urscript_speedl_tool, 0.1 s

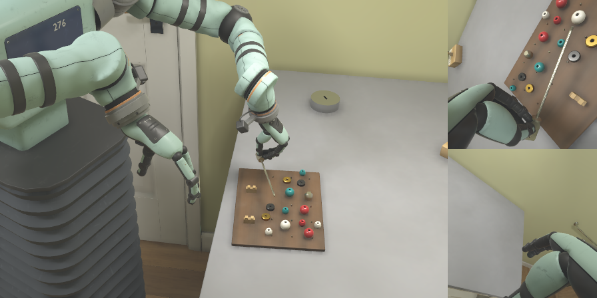R -82 567 680, 0 100 0, 84 0 -55, 81, tips 13 -10 103, 18 89 104, 3 90 105. L 93 803 1067, -36 90 26, -92 -39 4, 0, tips 13 -34 103, 17 -47 105, 3 -45 105. Base. Camera 875, 0 60 80, 100 0 0

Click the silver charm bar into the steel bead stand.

speedl(in_tool([0.004, -0.001, -0.001, 0.00, 0.00, 0.00]), a=5) # right
rq_move(0) # right
set_thumb([0.000, 0.000, 0.000]) # right
set_index([0.000, 0.000, 0.000]) # right
set_middle([0.000, 0.000, 0.000]) # right
speedl(in_tool([-0.164, -0.081, -0.011, 0.07, 0.61, -0.18]), a=5) # left
rq_move(255) # left
set_thumb([0.008, -0.012, 0.000]) # left
set_index([0.005, 0.010, 0.002]) # left
set_middle([-0.001, 0.016, 0.010]) # left
set_base([0.000, 0.000, 0.00])
